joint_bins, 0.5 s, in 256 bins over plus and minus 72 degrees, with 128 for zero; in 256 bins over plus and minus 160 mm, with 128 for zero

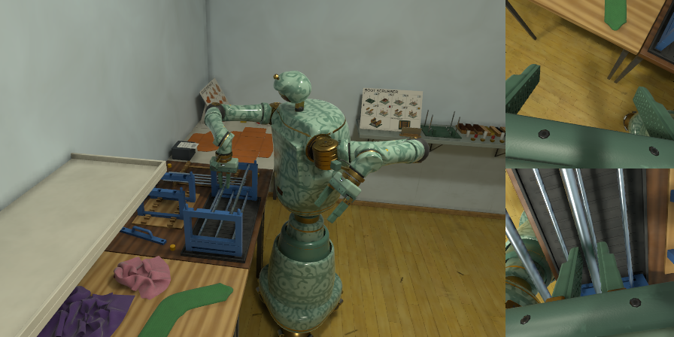R joints 107 7 -94 95 -116 105 -7, 431 36 204, 0 0 -100, 88 -48 0, 19. L joints 86 147 -63 130 140 -70 -9, 243 526 343, 63 0 -78, -18 -97 -15, 110. Torso joints 289. Base. Camera 815 1396 1004, -31 -83 -46, -94 34 2

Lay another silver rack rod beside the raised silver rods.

135 132 131 129 132 133 127 44 128 128 128 128 128 128 128 255 128 128 128 128
